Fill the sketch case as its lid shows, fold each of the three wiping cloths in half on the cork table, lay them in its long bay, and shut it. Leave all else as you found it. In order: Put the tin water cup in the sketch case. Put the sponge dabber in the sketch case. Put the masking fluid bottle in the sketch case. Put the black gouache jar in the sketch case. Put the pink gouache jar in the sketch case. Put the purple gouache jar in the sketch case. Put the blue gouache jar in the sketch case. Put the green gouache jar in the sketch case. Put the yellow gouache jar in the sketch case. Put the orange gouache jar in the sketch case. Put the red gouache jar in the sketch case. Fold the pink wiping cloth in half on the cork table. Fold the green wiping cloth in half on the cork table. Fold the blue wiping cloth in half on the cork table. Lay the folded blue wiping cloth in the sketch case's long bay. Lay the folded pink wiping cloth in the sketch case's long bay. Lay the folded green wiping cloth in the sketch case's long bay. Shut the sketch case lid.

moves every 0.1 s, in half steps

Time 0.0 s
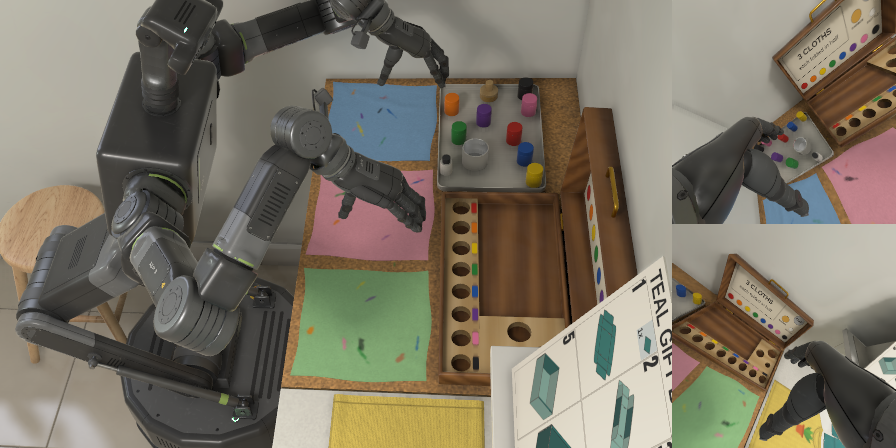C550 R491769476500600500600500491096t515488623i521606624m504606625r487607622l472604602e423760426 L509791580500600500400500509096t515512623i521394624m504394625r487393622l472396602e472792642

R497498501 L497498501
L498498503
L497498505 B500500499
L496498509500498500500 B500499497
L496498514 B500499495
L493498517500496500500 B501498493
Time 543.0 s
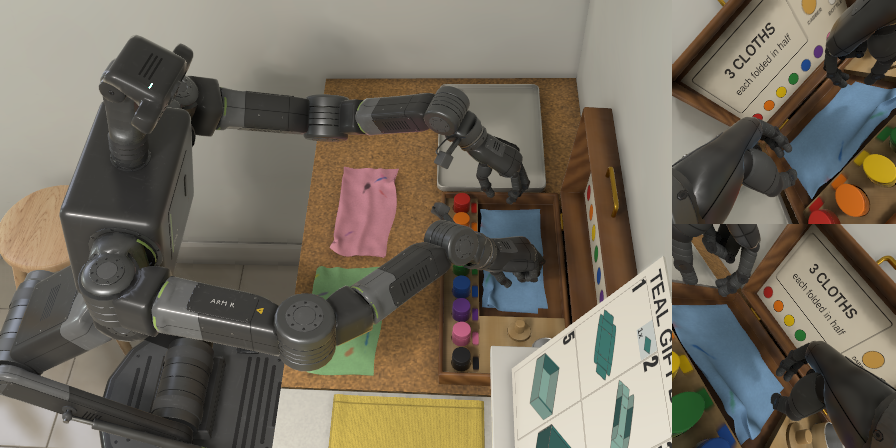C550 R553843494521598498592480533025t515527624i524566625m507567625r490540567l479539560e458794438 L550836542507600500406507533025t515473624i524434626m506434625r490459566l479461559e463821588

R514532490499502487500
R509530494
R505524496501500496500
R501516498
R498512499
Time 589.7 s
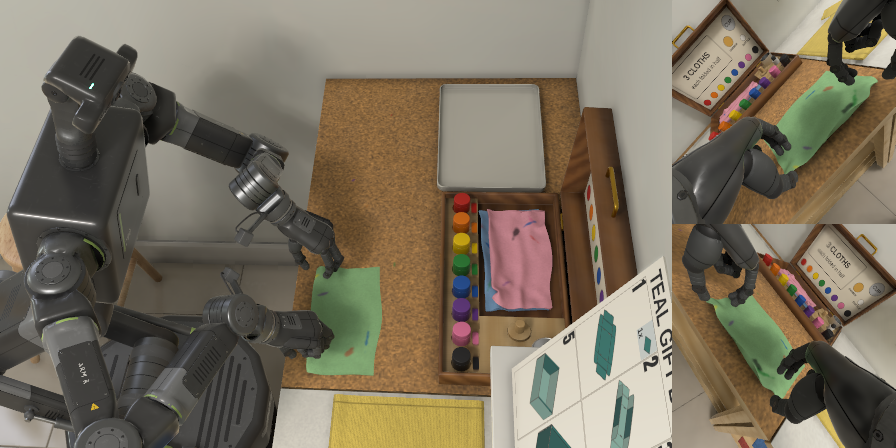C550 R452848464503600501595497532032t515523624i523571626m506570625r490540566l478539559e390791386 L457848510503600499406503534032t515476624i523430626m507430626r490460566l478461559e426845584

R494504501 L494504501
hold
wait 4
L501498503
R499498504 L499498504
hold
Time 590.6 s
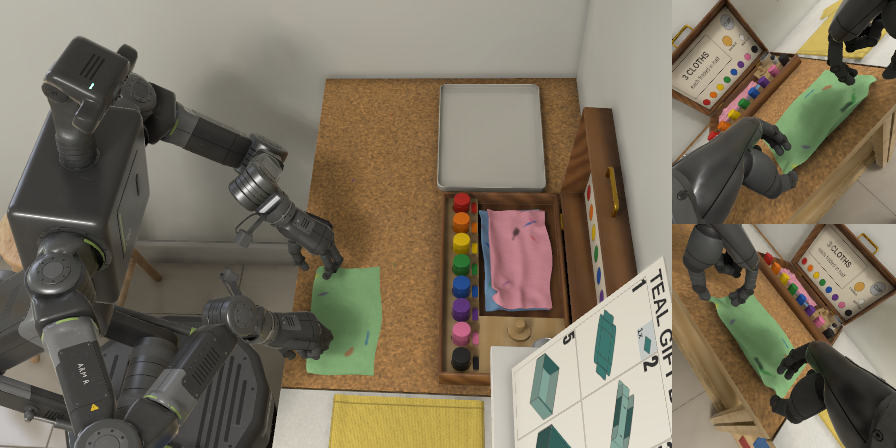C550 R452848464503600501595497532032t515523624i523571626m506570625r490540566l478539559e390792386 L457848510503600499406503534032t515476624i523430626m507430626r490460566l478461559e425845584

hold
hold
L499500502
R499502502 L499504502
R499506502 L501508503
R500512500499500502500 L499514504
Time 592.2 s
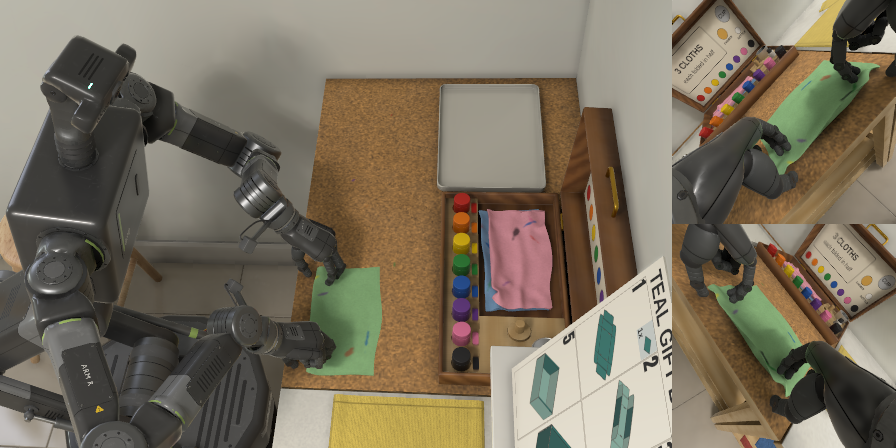C550 R452856464502600501595497533033t515523624i523570625m506571625r490540566l478539559e390795387 L457855512502600498406503535031t515476624i523430625m507430625r490460566l478461559e421848588

R499500502 Lm499499500
Ri501500500 L499502502m499499500
Rm501500501 Lt500501501i500500501
hold
L499500504m500499501
R497500501501500503500
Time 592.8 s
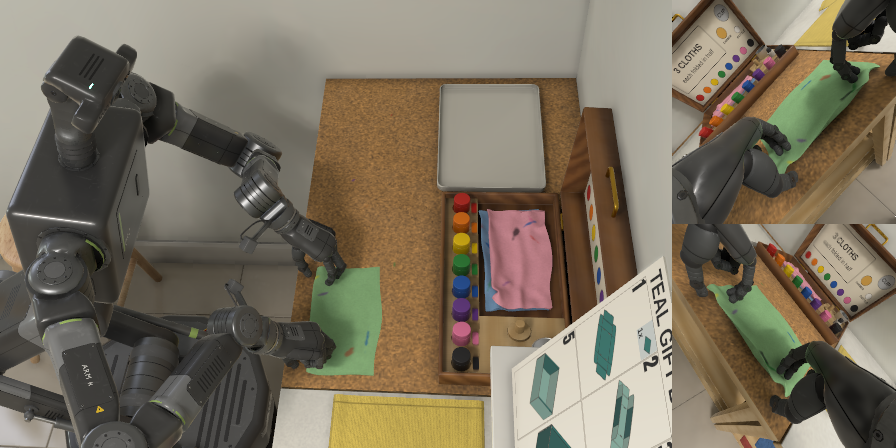C550 R452856463502600501595498532032t515523624i524570625m507570625r490540566l478539559e390795387 L457855512502600499406502535031t515476625i523430626m506430625r490460566l478461559e421848588

hold
Lt500502500
Rm499500500 Li501500500
R498500503t500504500i499495500m499495500 L499502502t500494500i500506500m500505500
R501500506t500509500 L502502501
R504500505i500494500m500495500 L503502499i500506500m500505500
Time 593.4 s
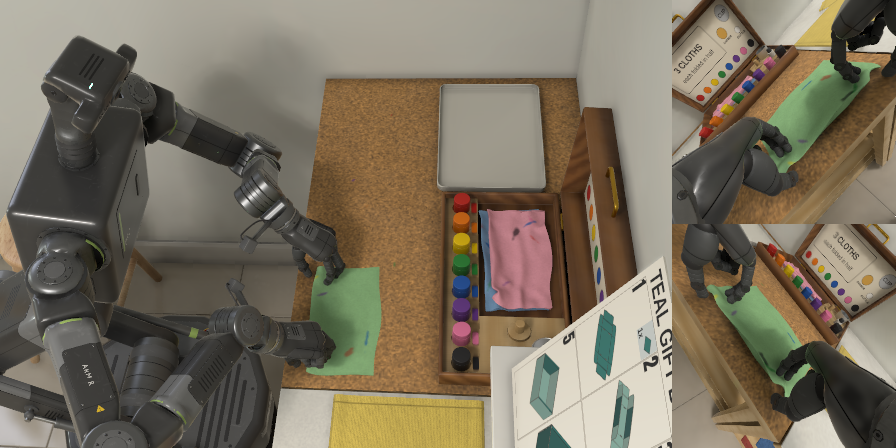C550 R453855464502600501595498532024t515528624i523566626m506568626r490540566l478539559e391795387 L458855512502600499406502535027t515476625i524434626m506434625r490460566l478461559e422848588

R504500505t500503501i500494500m500494500 L506502499t500492499i500505500m500505500
R504500505t500502501m500494500 L506500499t500492498i500503499m500502499
R506500506t500501499i500498499m500498499 L506500499500500500500t501487497i499504499m500503499r500500498l501500499
Rt500508498i499495499m500495499r500500498l500501499 L503500499t501486496i499506498m500505498r500500497l501500497
R499498504t500501500i501500500m500498500r500500501l500500501
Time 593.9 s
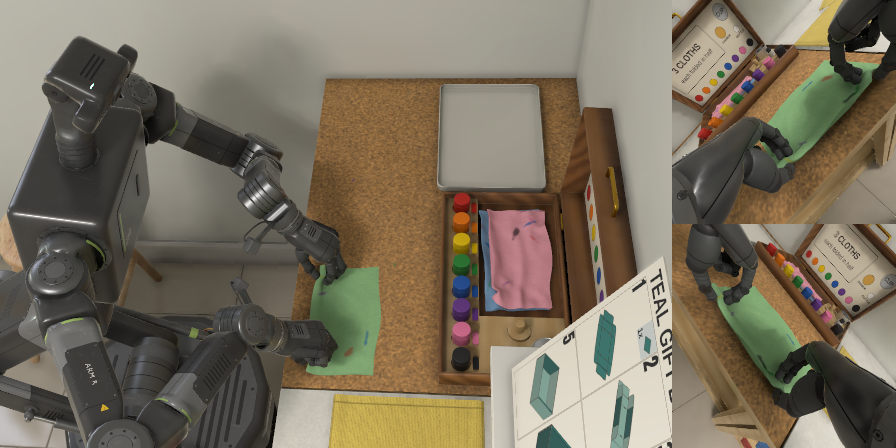C550 R454856464501600501595498532012t515534623i523560625m506562625r490540565l478539559e392795388 L459856511501600499406502535008t516463622i523441624m506440624r490460564l479461558e422848587

Ri500501501r500500501 L499498502r500500497
Ri500501500 Lr500500497l501500498
Ri500501500 Lt500497500l501500498
Lr500500497l500500498
Lt499499500l500500498
Lt499500500i500501500m500501500r500499497l500500498
Rt500501500 Lt499502501i500500501m500500501l500499498
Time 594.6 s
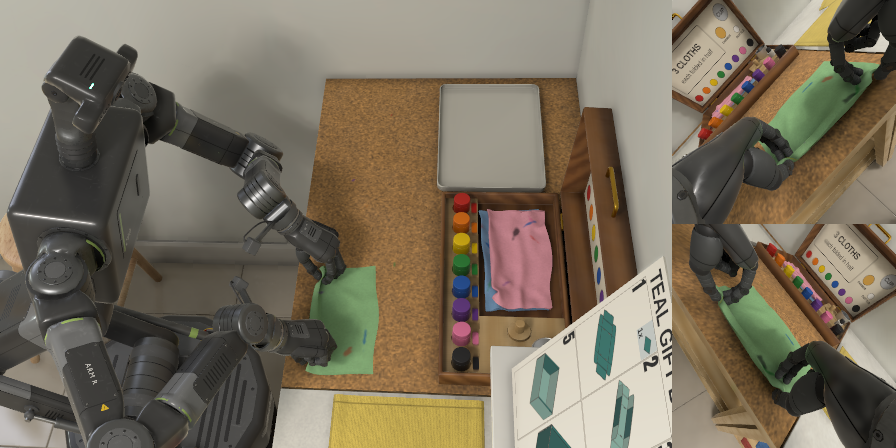C550 R454855465501600501595499532014t515532625i524561625m506562625r490540566l478539560e392795388 L459855511502600499406502535003t516460622i523443624m506441624r490460559l479460553e422847587

Rt500506500i500496500m500495500 Lt500498499i500502500m500502500
R501498503 Lt500496498i500503499m500503499r500499499
R503498502t500506500i500495500m500495500 Lt500494498i500504499m500503499r500499499l500499499
Rt500505500i500495500m500494500
Rt500505500i500495500m500494500 Lr500499499l500499499
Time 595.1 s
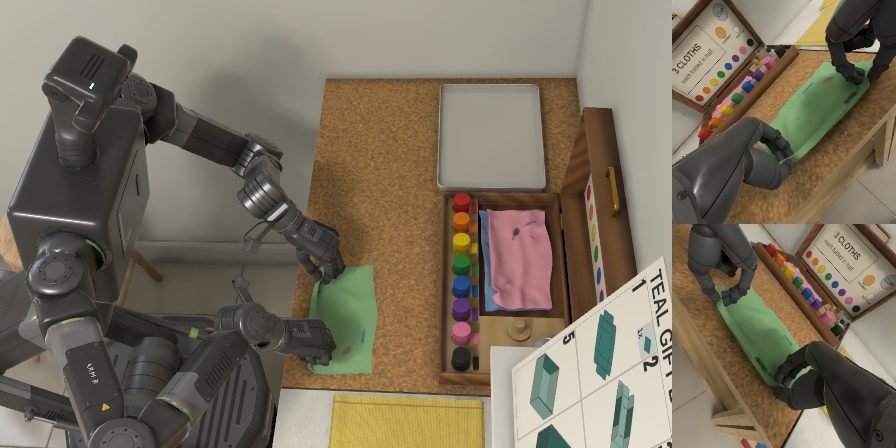C550 R455855465501600501595499533004t515538625i524556626m506557626r490540566l478539560e393795388 L459855511502600499406502535001t516459622i523444624m506443624r490458557l478459552e422847587

R499500502t500507500i500494500m500494500
Rt500508499i499493500m500498499 Lm500502500r499499499
Rt500504498i499493498
Rt499507498i499496499m500495498
Rt500512496i498495498m500492497r500500499l501500499 Lt500495499m500502499
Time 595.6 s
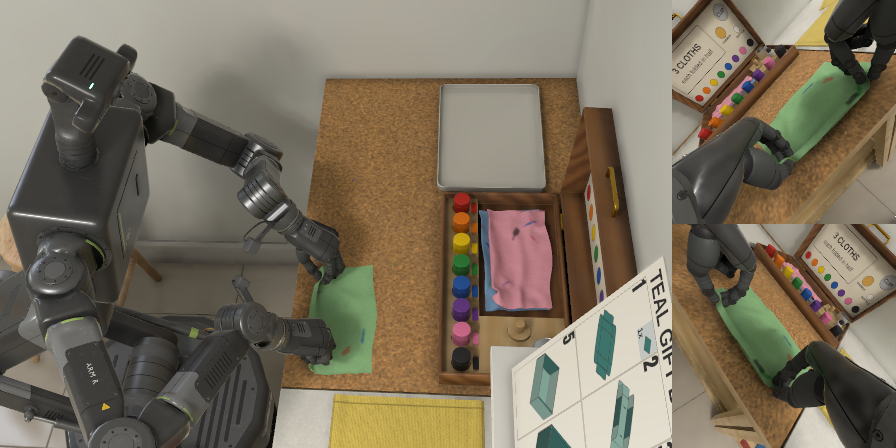C550 R455855465501600501595498532001t515537626i524551626m507555626r490540566l478539560e393795388 L459855511502600499406502535000t516459622i523444624m506443624r490457556l478458551e422847587

R497502501t501518495i498495498m499491497r500500497l501500497
Rt501520494i498494497m499491496 Lm500502499
Rr500500497 Li499504499m500503499
Rr500500497l501500497 Lt500495498
Rr500500497
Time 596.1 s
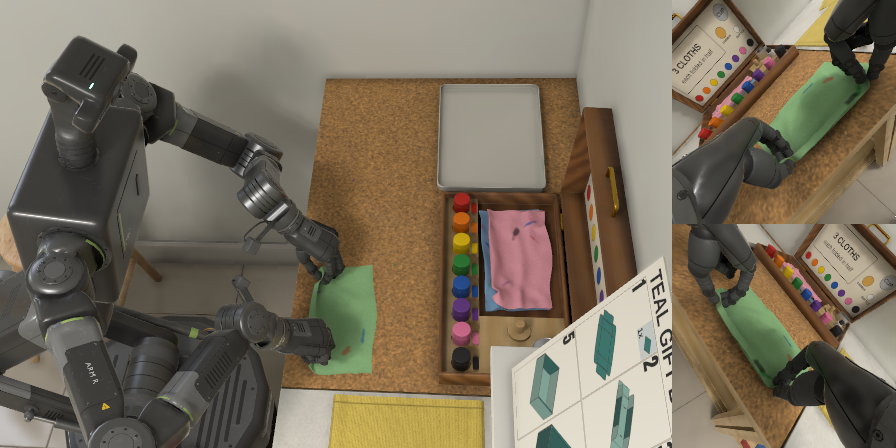C550 R455855465501600501595498532000t515537626i523550626m507555627r490540562l479539556e393795388 L459855511502600499406502535000t517459623i523444625m506444624r490457556l478458551e422847587

Rr500500497 Lt500494498
Rr500500497l500500498
Rl500500498
Rr500501497l500501498
R497502501498500499500l500501498 L499498502
R498500499 L499494502
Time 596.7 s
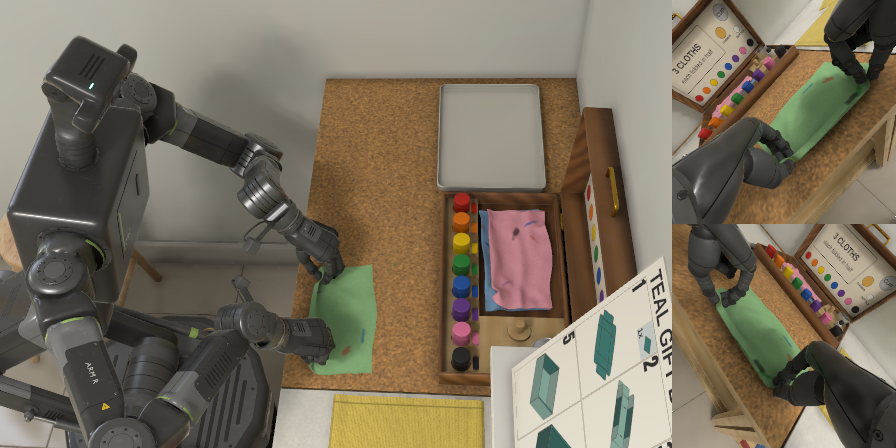C550 R455855465502600501595498533000t515537626i523550626m507555627r491541557l479540552e393795388 L459855511502600499406502535000t517459623i523444625m506444624r490457556l478458551e422847587

R500496500498500499500r499501499l500501499 L502490501499500497500
R500492500498500496500 L502488501
R502486501499500494500r499501499l500501499 L503486499499500494500
R502484501499500494500r500502499l500501499 L502482501499500494500
R504480501499500494500 L502480501500500493500
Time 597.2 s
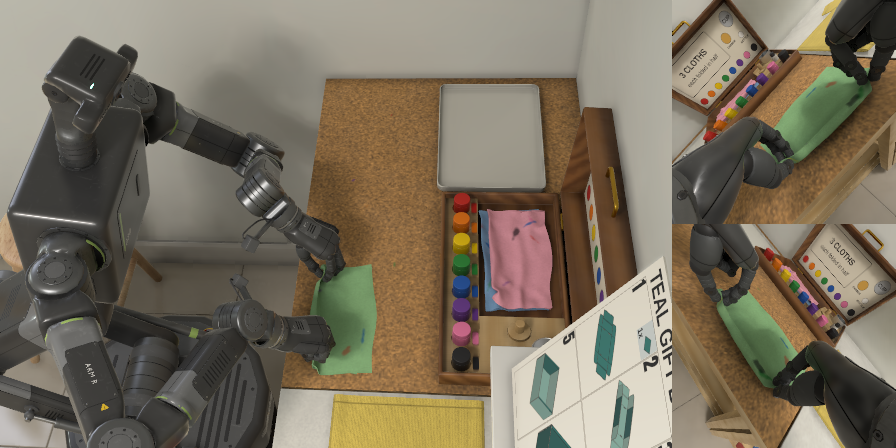C550 R456853465505600500594496533000t515537626i523550625m507554627r490542556l478541551e393794388 L460852511505600499406505535000t517459623i523444625m506444624r490457556l478458551e423847587

R503482502497500493500m499491496 L503482502
R503482502497500493500 L504484501501500496500
R503482502499500494500 L504484501499500494500
R502482501499500494500 L502482501500500493500
R502484501 L502484501
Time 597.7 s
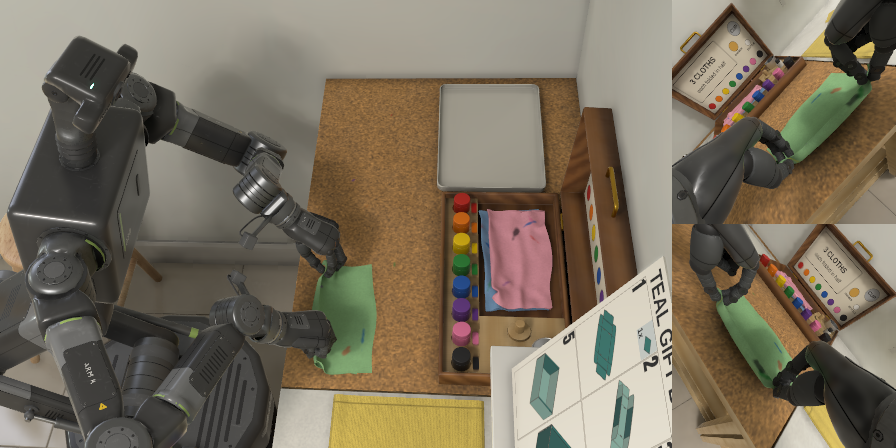C550 R457849465509600499594492533000t515537626i523549625m506552626r490543556l478542551e392793388 L461849511509600499407509535000t517459623i523444625m506444624r490457556l478458551e424845586

R501488503499500497500 L501488503
L501494503
hold
hold
R499494502499500497500 L499496502499500497500
R502490501 L502492501
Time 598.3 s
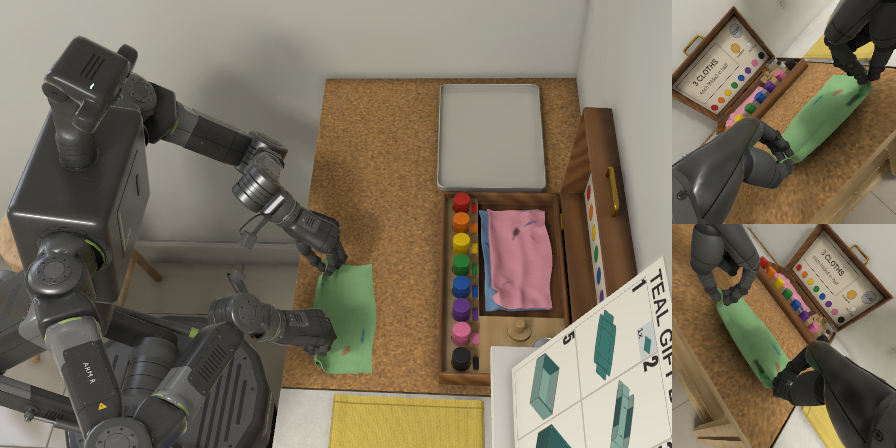C550 R457848465511599499594490533000t515537626i523549625m506552626r490543556l478542551e392793388 L461848511510599499407510535000t517459623i523444625m506444624r490457556l478458551e425845586

R503486502499502497500 L504486501499500497500
R506482502499500497500 L506480502499500497500
R506476502499500494500 L506476502499500494500
R509472501499500494500 L509474501500500493500
R511466502500500493500 L510468499500500493500
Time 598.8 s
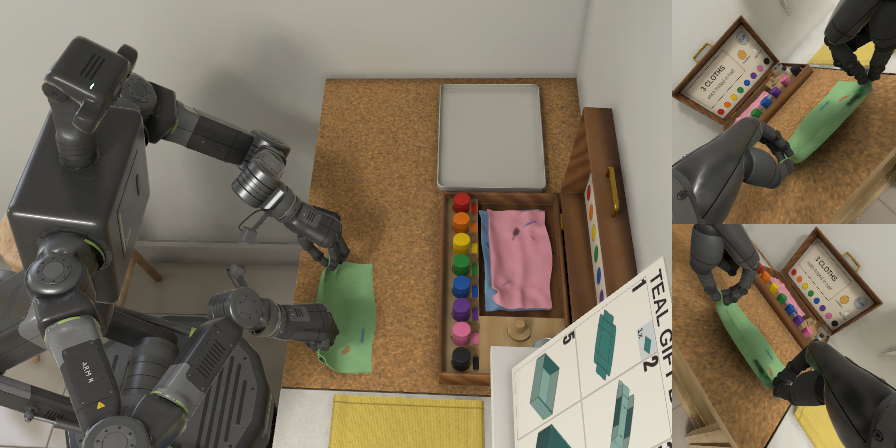C550 R459843465514599498594487532000t515537626i523549625m506552626r490543556l478542551e393792388 L464843511514599499407514534000t517459623i523444625m506444624r490457556l478458551e427843585

R513464502500500493500 L512464500500500493500
R516458501500500493500 L514460500498500492500
R516454501498500492500 L516456501498498492500
R521448501499500490500 L521452501498498492500
R522446503499500490500 L522446503498500492500
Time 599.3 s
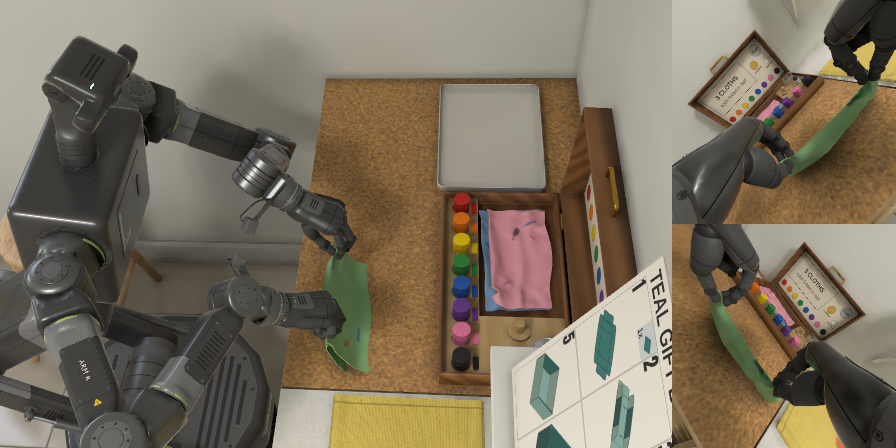C550 R464833464521598498593481532000t515537626i523549625m506552626r490543556l478542551e393789388 L468833510520598498408520534000t517459623i523444625m506444624r490457556l478458551e431839583

R525444502500500493500 L525446502501500491500
R527442503500500493500 L525442502500500493500
R529440503500500493500e514472507 L527442503500500493500e526462493
R530442505499500494500 L528442504499500494500e525462498
R534442510497500493500 L532444509500500493500
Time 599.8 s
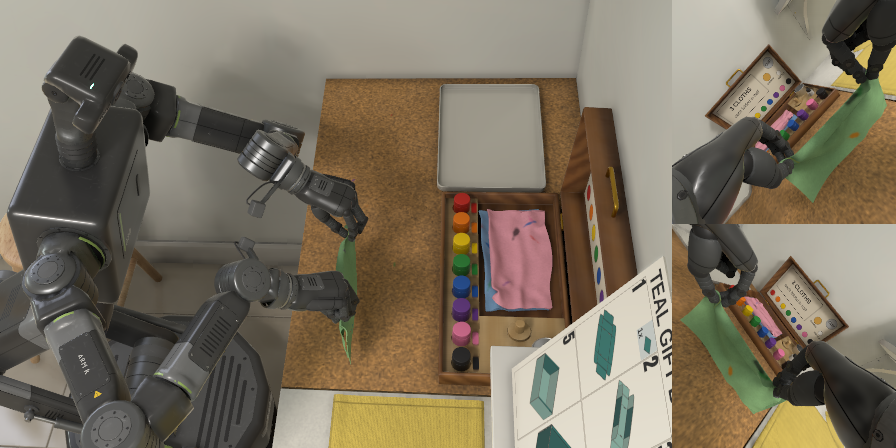C550 R471820465526597498592476532000t515537626i523549625m506552626r490543556l478542551e396784389 L475820511526597498409525534000t517459623i523444625m506444624r490457556l478458551e437831581

R535448516499500494500 L532448514499500494500
R539452521499498494500 L535452520499500494500
R541454525499498494500 L538454525499498494500
R541460532 L540460531499498494500
R544466536 L540464534498498496500
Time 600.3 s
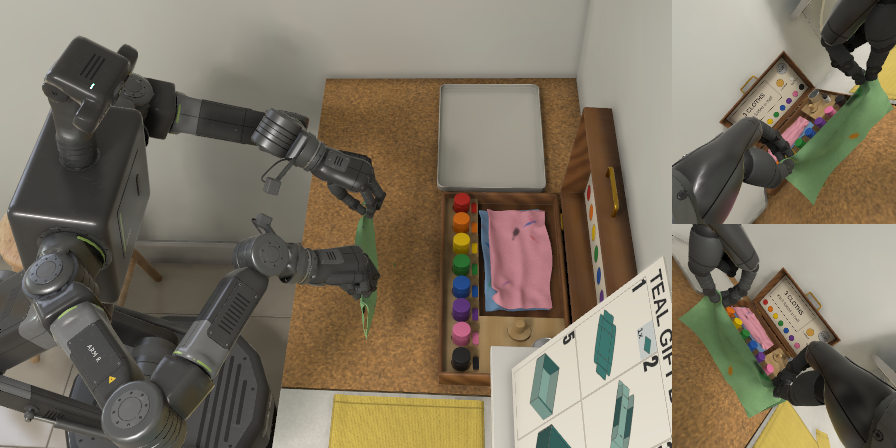C550 R481810470529596497590473534000t515537626i523549625m506552626r490543556l478542551e404780395 L484810515530595498410529533000t517459623i523444625m506444624r490457556l478458551e441824582

R543472540499498497500 L540472538498498496500
R545474541501498496500 L542474542
R544480543501498496500 L541480546499498497500
R544486546499498497500 L540484548499498497500
R543492547499498497500 L540490548499496497500
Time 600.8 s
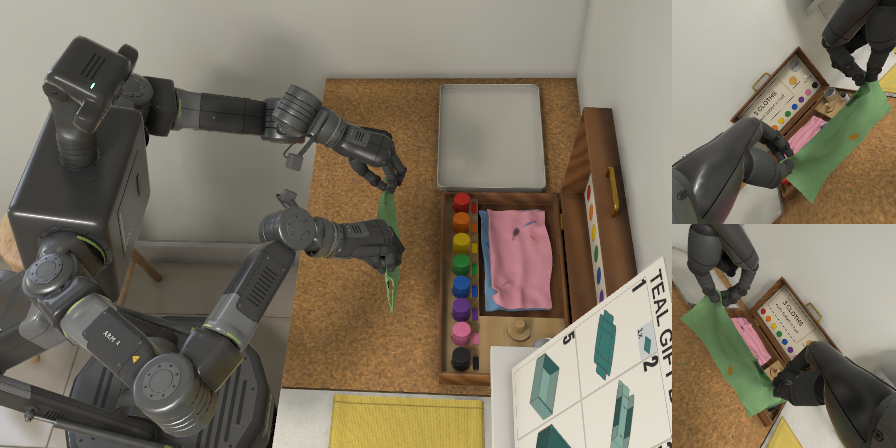C550 R493805480531595497589472535000t515537626i523549625m506552626r490543556l478542551e415777404 L495805525532595497410531531000t517459623i523444625m506444624r490457556l478458551e441821588

R542496549499498497500 L539496550
R542498549499496497500 L538498549
R542496549 L538498551501498498500
R542496549 L538496549499496497500
R542496549501498498500 L539496550
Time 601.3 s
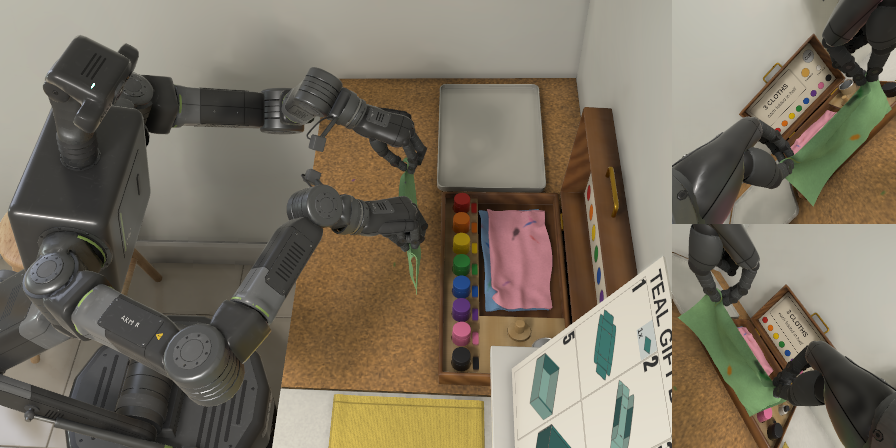C550 R503805491532595498588471537000t515537626i523549625m506552626r490543556l478542551e424776415 L505805537533594498410532529000t517459623i523444625m506444624r490457556l478458551e439820595

R542498549501496498500 L538498549501496498500
R541498546 L539498550
R541498546499498497500 L538496549501498498500
R541496546501498496500 L539496550499498497500
R541496546 L538496549499496497500
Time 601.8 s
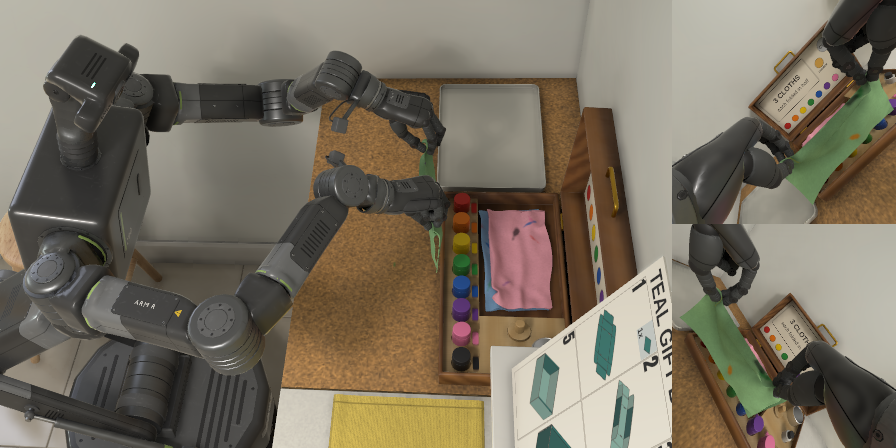C550 R514805502533594499587470539000t515537626i523549625m506552626r490543556l478542551e431776427 L514805548534594499409533527000t517459623i523444625m506444624r490457556l478458551e438819600

R541496546501496498500 L536498547
R539498542 L534498544
R534498539501498498500 L531496540499498497500
R530498534499498497500 L529496536
R528496530499498497500 L524496533501496498500
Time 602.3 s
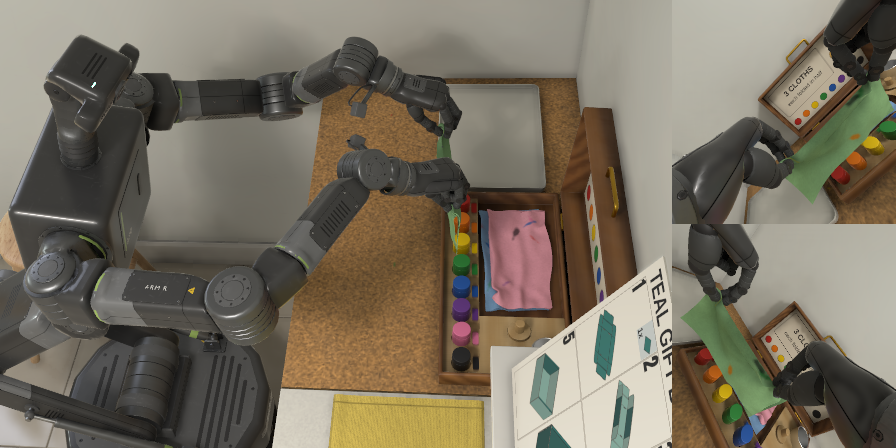C550 R523805512534594499586470541000t515537626i523549625m506552626r490543556l478542551e436777440 L523805558534594500409533525000t517459623i523444625m506444624r490457556l478458551e438817603

R525496528 L522496529
R521498523501498498500 L518496524
R516498520 L516496520
R515496514 L513498516
R510496514 L510496511
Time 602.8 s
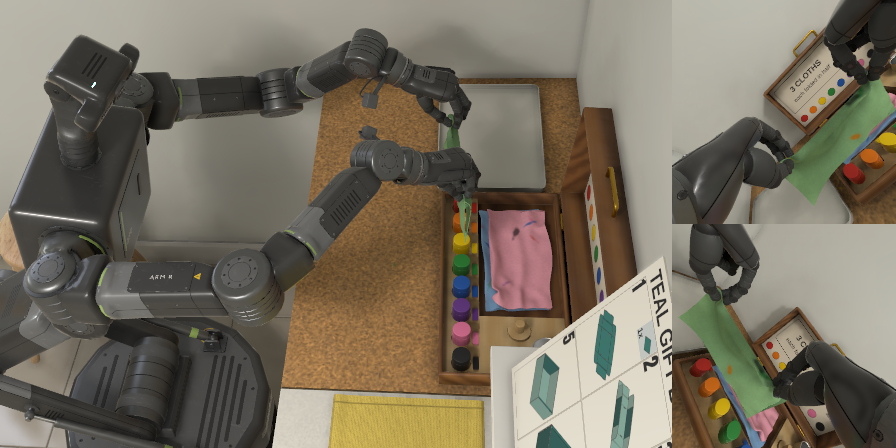C550 R528805518534594500585469542000t515537626i523549625m506552626r490543556l478542551e438777449 L527805564534594500409533524000t517459623i523444625m506444624r490457556l478458551e438816604

R507496507 L506496509
R502498504 L502496504
hold
hold
hold
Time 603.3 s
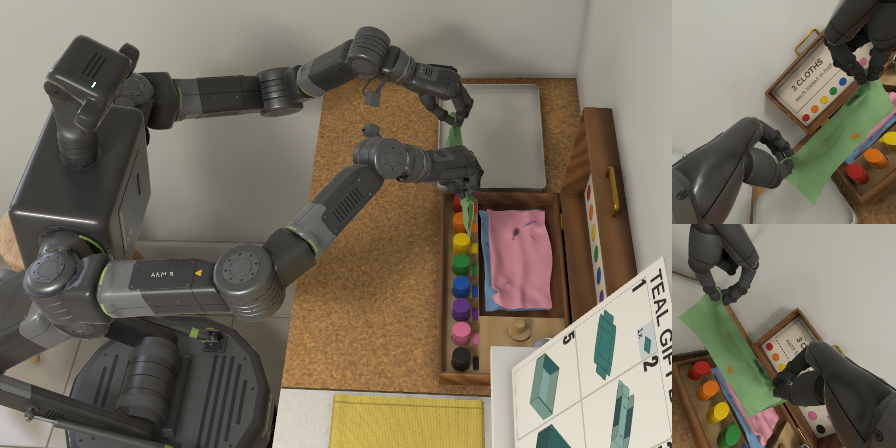C550 R529805519534594500585469542000t515537626i523549625m506552626r490543556l478542551e438777451 L528805565535594500409533524000t517459623i523444625m506444624r490457556l478458551e438815605

hold
R497496498
R496496495 L498496496
L496496495
hold
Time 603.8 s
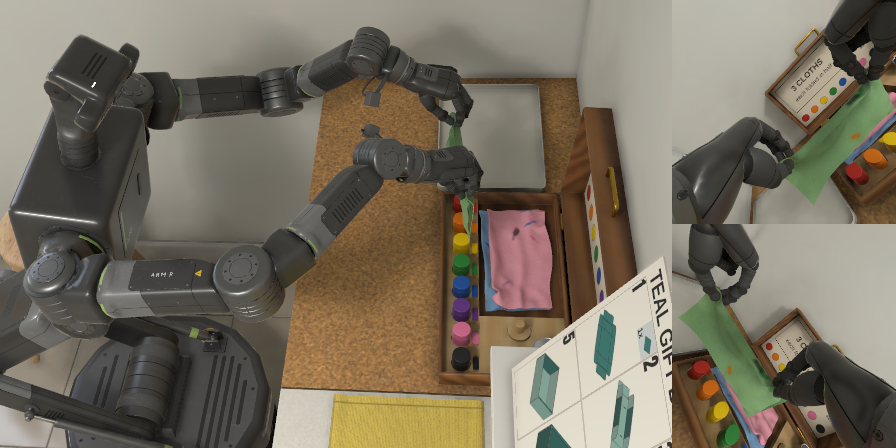C550 R529805518534594500585469542000t515537626i523549625m506552626r490543556l478542551e438777451 L528805565535594501409533524000t517459623i523444625m506444624r490457556l478458551e438815604

hold
hold
hold
B503500498
B513499493
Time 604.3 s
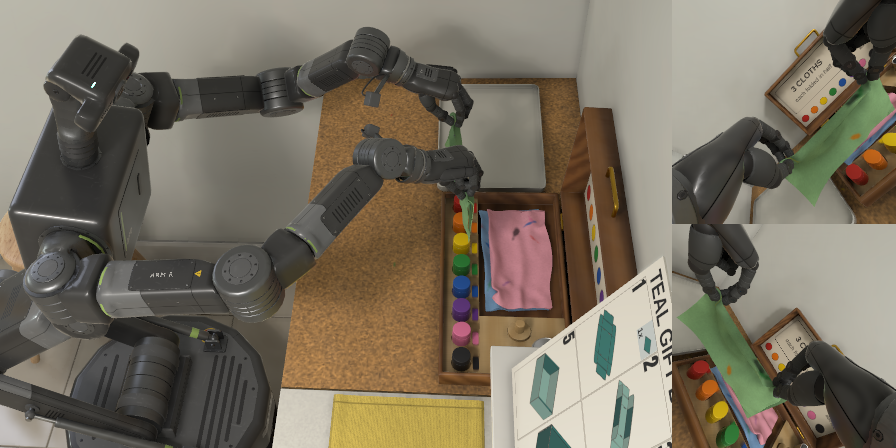C550 R529804518534594500585469542000t515537626i523549625m506552626r490543556l478542551e438777450 L528804564535594500409534525000t517459623i523444625m506444624r490457556l478458551e438815604

B527499486
B539498479
B546498475
B546497475
B542498478
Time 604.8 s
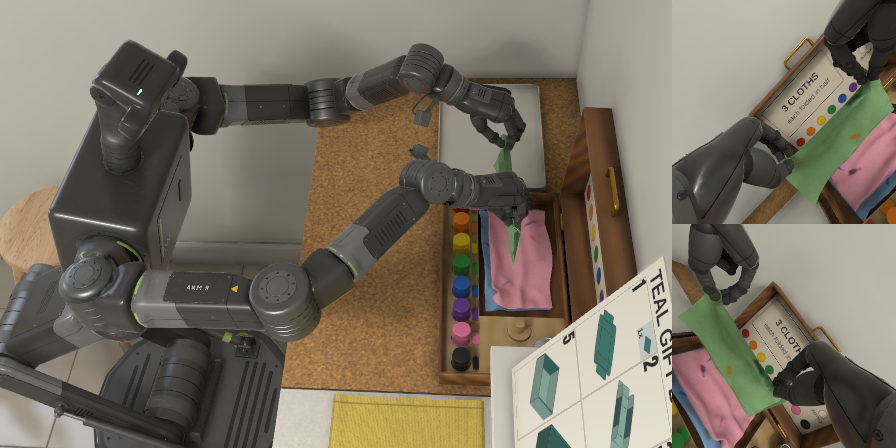C550 R551806500534594497589469535000t515537626i523549625m506552626r490543556l478542551e452777442 L553806546534594498411533532000t517459623i523444625m506444624r490457556l478458551e463815594

B532498483
B518499490
hold
hold
hold
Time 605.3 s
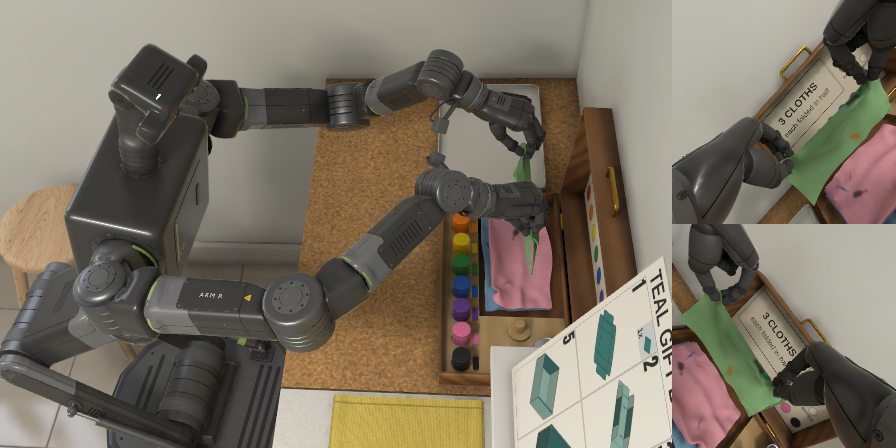C550 R555804495535594496589469533000t515537626i523549625m506552626r490543556l478542551e458776436 L558804541535594497412534534000t517459623i523444625m506444624r490457556l478458551e474815590

hold
hold
Ri499495498
hold
hold
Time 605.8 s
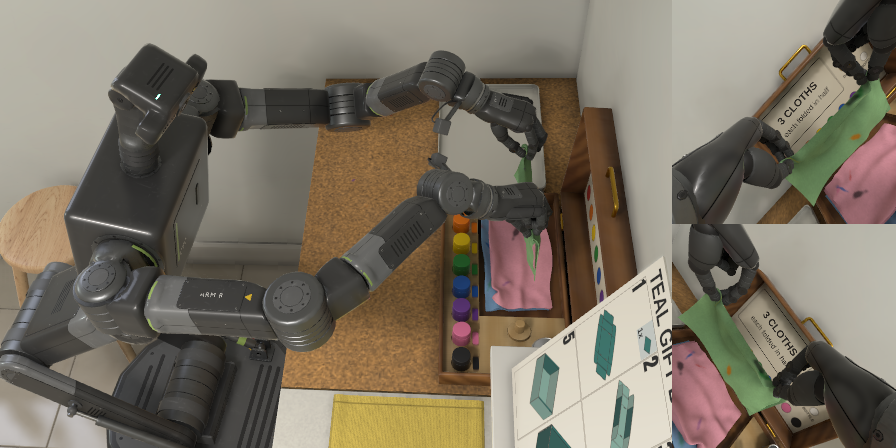C550 R556805494534594496589469533000t515537626i523549625m506552626r490543556l478542551e458777437 L559805540534594497412533534000t517459623i523444625m506444624r490457556l478458551e474815589

hold
L498498499
hold
hold
L497496498
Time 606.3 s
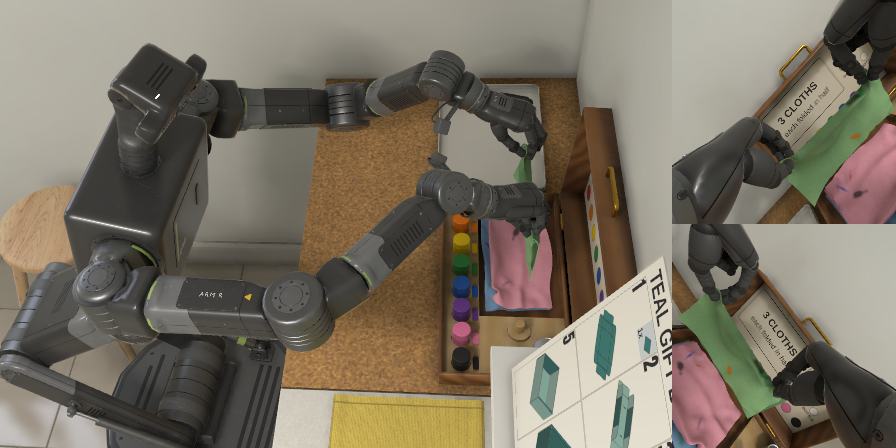C550 R556805494534594496589469533000t515537626i523549625m506552626r490543556l478542551e458777437 L559805540534594497412533534000t517459623i523444625m506444624r490457556l478458551e474815589

hold
hold
hold
hold
hold
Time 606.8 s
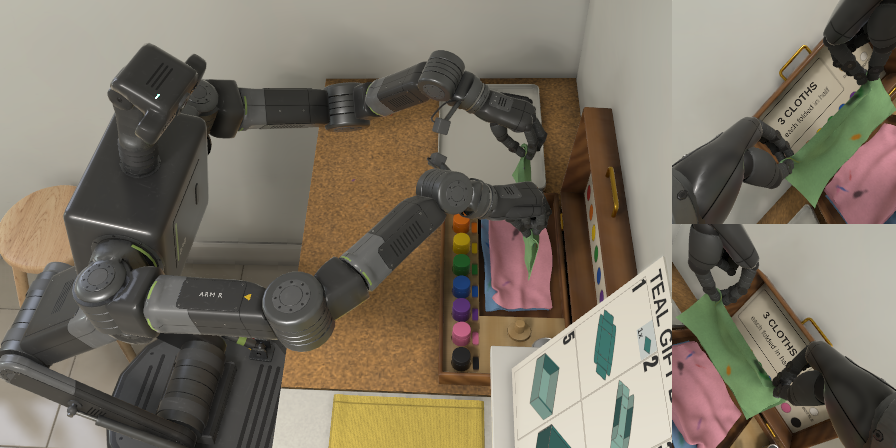C550 R556805494534594496589469533000t515537626i523549625m506552626r490543556l478542551e458777437 L559805540534594497412533534000t517459623i523444625m506444624r490457556l478458551e474815589

hold
hold
R499500497 L499500497
R502502497 L504502498
R508506495 L507506497
R510508495501500498500 L510510495501500498500
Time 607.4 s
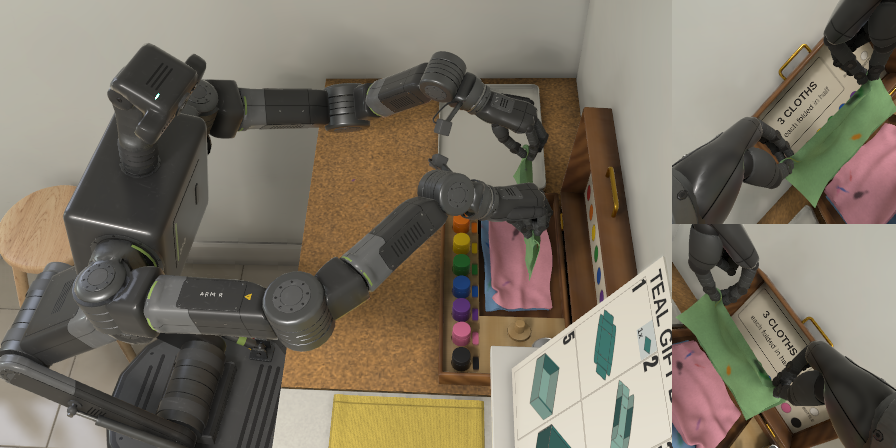C550 R556805494534594496589469533000t515537626i523549625m506552626r490543556l478542551e458777437 L560805540534594497412533534000t517459623i523444625m506444624r490457556l478458551e474816589

R515512495 L513512494499500497500
R516516494499500497500 L519516493499500497500
R519518493499500497500 L520518494499500497500
R520518492501500496500 L522518493
R522518493 L522518493499500497500
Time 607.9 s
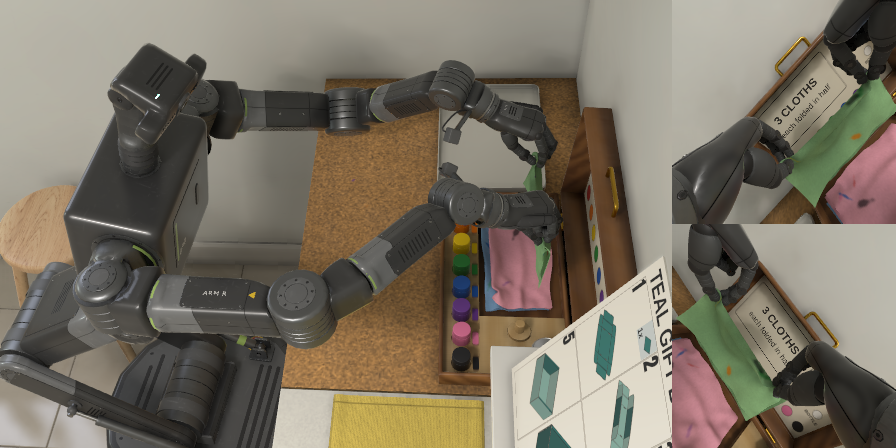C550 R561810493536593496589467533000t515537626i523549625m506552626r490543556l478542551e459780440 L565810539536593497413535534000t517459623i523444625m506444624r490457556l478458551e474817587

R520520494 L520518492
R518522495499500497500 L519522493499500497500
R515524495 L518524495
R512524496 L515524495501500498500
R509526497 L512524496501500498500
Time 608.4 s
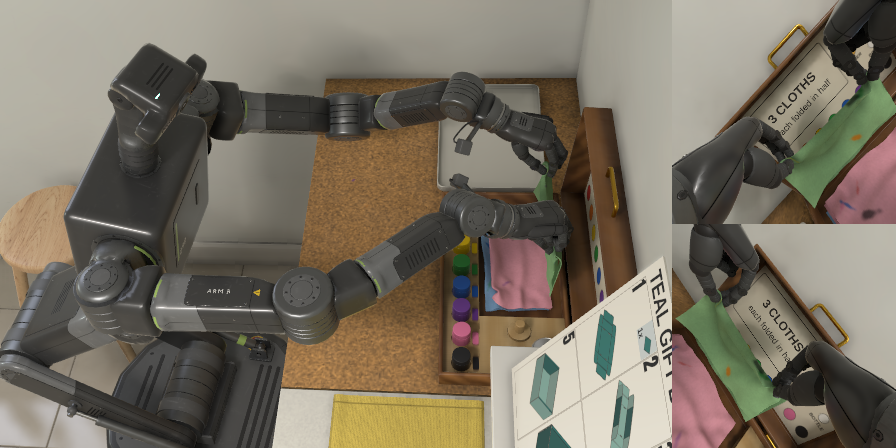C550 R566815492537593496588466533000t515537626i523549625m506552626r490543556l478542551e460784444 L570816538537593496413536534000t517459623i523444625m506444624r490457556l478458551e474818585

R507528497 L511526498
R504530498 L508528498
R496528499 L503530499
R488526500 L494528498
R481524500 L486526500
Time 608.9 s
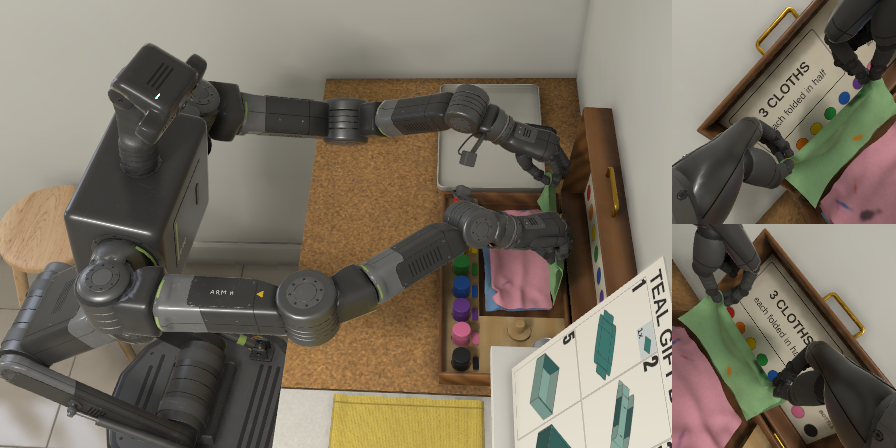C550 R567823492537593496588466533000t515537626i523549625m506552626r490543556l478542551e460787444 L572823538537593497413536534000t517459623i523444625m506444624r490457556l478458551e473821584

R477522499 L478522500
R474520500502500501500 L476520501
R473520501 L476520501501500503500
R474520500501500503500 L476520501
R474522500 L473520501501500503500
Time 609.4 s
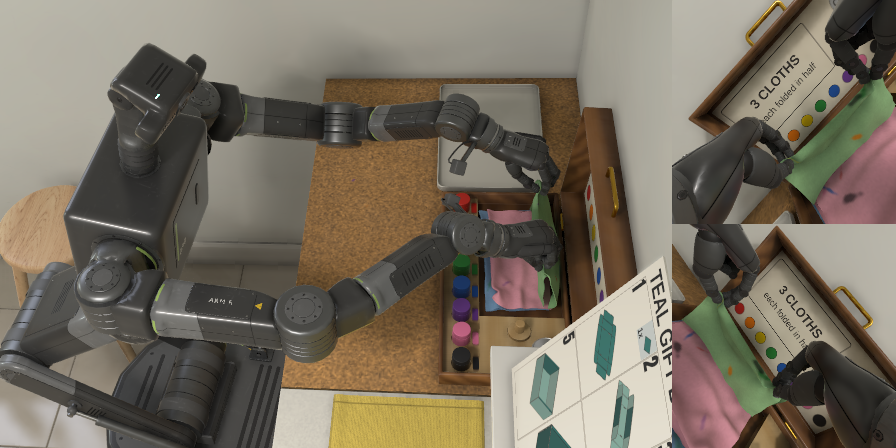C550 R562828493537593497588466533000t515537626i523549625m506552626r490543556l478542551e459790439 L567829538537593497413535534000t517459623i523444625m506444624r490457556l478458551e470826587

R474520500499500504500 L473520501501500503500
R473520501 L473520501499500504500
R473518501502498504500 L476520501499500504500
R474522500502498504500 L474522500501500506500
R477522499501500506500 L476520501
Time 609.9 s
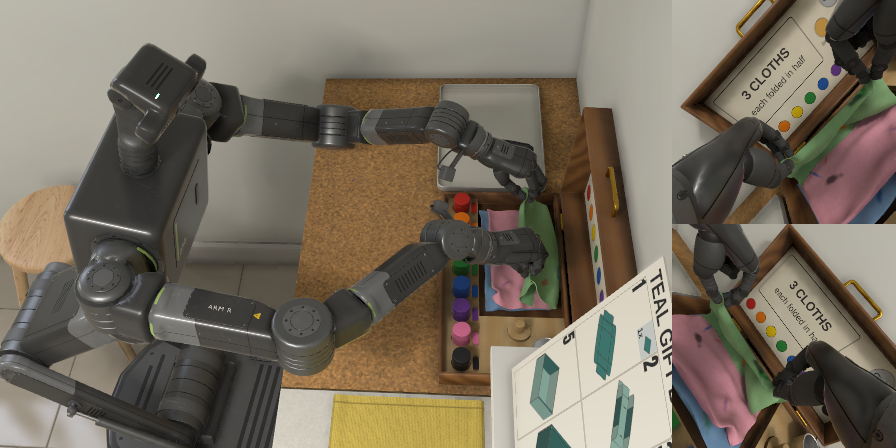C550 R556834493534594498589469533000t515537626i523549625m506552626r490543556l478542551e458792434 L562834539534594497412533534000t517459623i523444625m506444624r490457556l478458551e466830590

R476522501 L474520500501500506500
R476520501499500504500 L476520501
R476520501499500504500 L476520501499500504500
R476520501501500506500 L476522501501500506500
R476522501501500506500 L476520501501500506500
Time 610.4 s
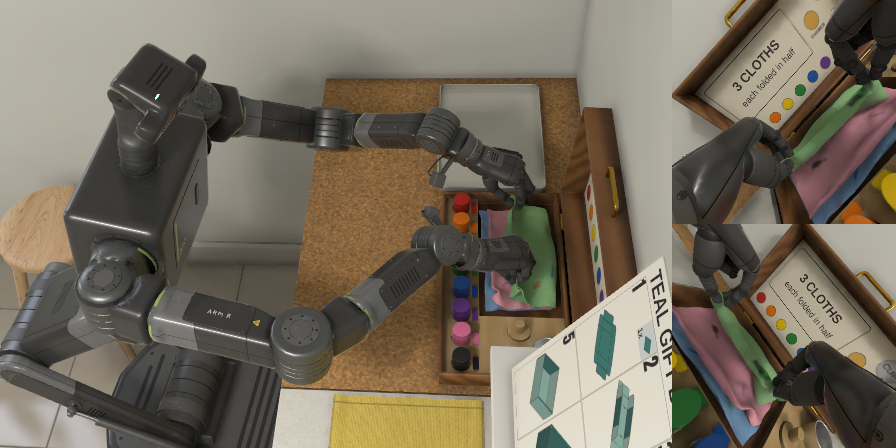C550 R551839494530595497590472533000t515537626i523549625m506552626r490543556l478542551e457794432 L556840539530595497411529534000t517459623i523444625m506444624r490457556l478458551e463833593

R477522499501500506500 L476522501501500506500
R477522499499500504500 L477522502501500506500
R478520500499500504500 L478520500501500506500
R480518501499500504500 L479518499499500504500
R483516501501500506500 L481516500499500504500
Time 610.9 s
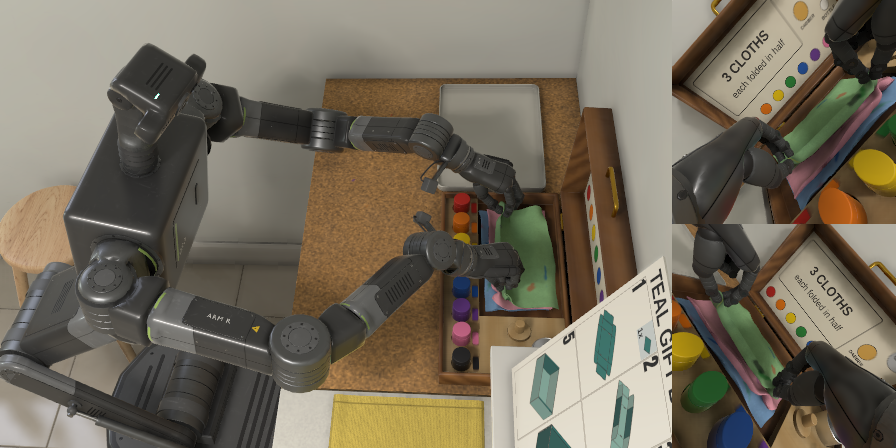C550 R546845494526596498591476533000t515537626i523549625m506552626r490543556l478542551e456796430 L551845539526597498409525534000t517459623i523444625m506444624r490457556l478458551e460836594

R486512500 L486512500
R488508500501500503500 L490508501501500503500
R491506499 L493504500
hold
hold
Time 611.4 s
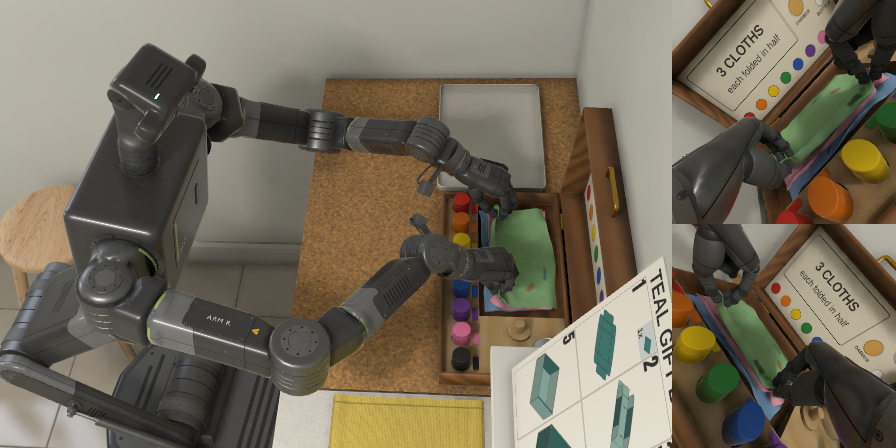C550 R544848494524597498592478533000t515537626i523549625m506552626r490543556l478542551e456797429 L549848540524597498409524534000t517459623i523444625m506444624r490457556l478458551e459837595

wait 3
Rt501516495i499498499m499496497r500500501l500500501 L497496498t499496499i500503499m500501500r500500501
R498496499502500501500t501505498i500507501m500504499r500500503l500500503 Lt499504501i500497500m500496501r500501504l500501501
R498496499501500503500t501493498i500510500m500512499r500498509l501498507 L496496499502500501500t499512501i501491500m500491501r501503506l501502505
Rt501490498i500514500m500514500l501498505 L496496499501500503500t499514502i500490501m500490501r500501505l501502508
R497496498t500487499i501515500l500499503 Lt499511501
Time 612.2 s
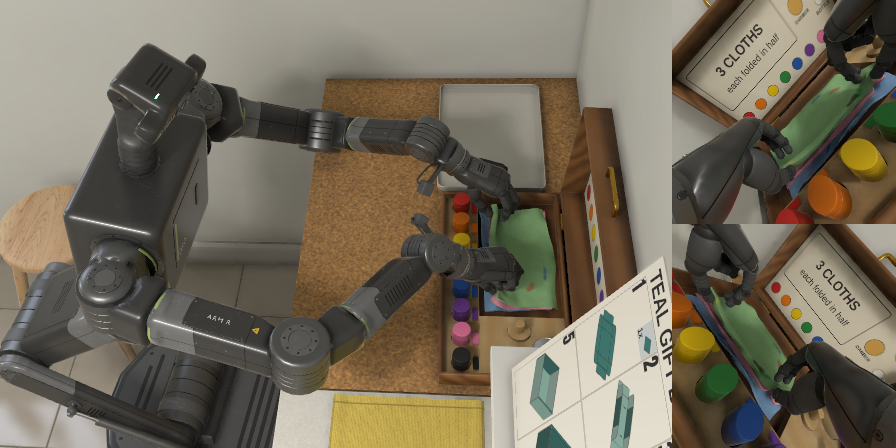C550 R544847494523597498592479532015t515532624i523559625m506564625r490541564l479540557e456797429 L548848540523597498409522534020t516470624i524436625m506435625r490460562l479461557e459837595

R497496498501500503500t500493500i501510500r500499503l500500502 L497496498501500503500r500500502
R497494498 L495494497i500499500r500500502
Lr500500502
Rl500500501 L494494498499500502500r500500502
R496496499501500503500 Lr500500502
